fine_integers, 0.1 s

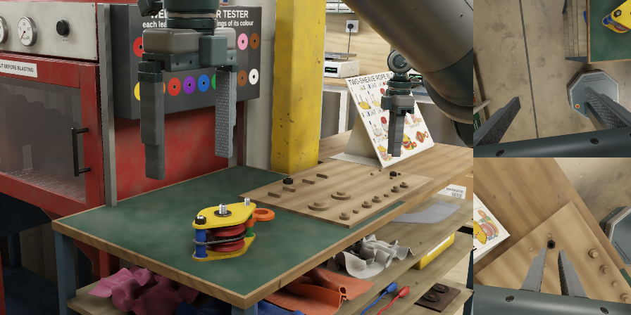R 508 -602 83, -1 1 -100, -65 76 1, 24. L 408 416 283, 0 0 -100, 0 -100 0, 128. Base. Camera -68 985 474, 56 -79 -25, -81 -58 2
50779,-60212,8326,10947,-29416,-109,2414,40838,41647,28298,31413,10,-12,12800,0,0,0

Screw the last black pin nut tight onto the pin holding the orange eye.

50586,-60830,6597,11213,-29359,-24,2414,40840,41666,28290,31412,11,-2,12800,2,-17,0
